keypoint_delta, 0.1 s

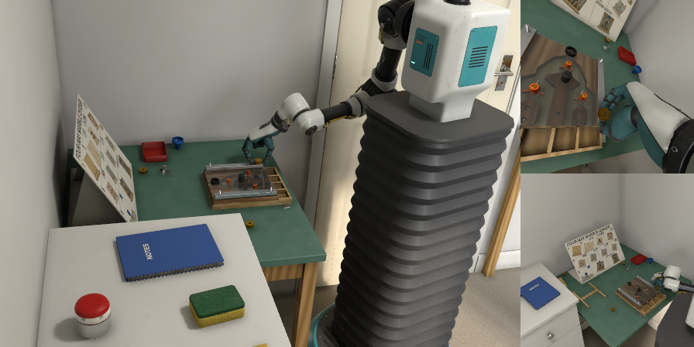R 49 917 1730, 1 100 1, -98 1 20, 29, tips 13 24 124, 25 66 124, 5 71 125, -10 42 58, -22 41 53. Base. Camera 978, 3 49 87, 100 -6 0

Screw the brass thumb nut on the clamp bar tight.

R502499499500501523494500472t501499500i498505501m501498499r500499503l501498504 B500500500
